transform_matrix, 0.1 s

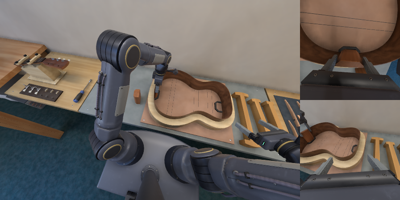R 289 -416 1050, 77 28 -58, 34 -94 0, 110. L 481 61 955, -10 3 -99, -100 1 10, 79. Base. Head 13 60. Camera 37 14 1534, 49 12 -87, 23 -97 0
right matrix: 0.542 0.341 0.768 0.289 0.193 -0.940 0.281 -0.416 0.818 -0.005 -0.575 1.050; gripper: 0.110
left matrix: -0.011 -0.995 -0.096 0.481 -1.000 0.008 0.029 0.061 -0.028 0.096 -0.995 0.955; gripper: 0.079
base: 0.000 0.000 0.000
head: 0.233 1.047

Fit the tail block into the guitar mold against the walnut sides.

right matrix: 0.542 0.341 0.768 0.289 0.194 -0.940 0.281 -0.416 0.818 -0.003 -0.575 1.051
left matrix: -0.010 -0.996 -0.085 0.482 -0.999 0.007 0.037 0.062 -0.036 0.085 -0.996 0.954; gripper: 0.070
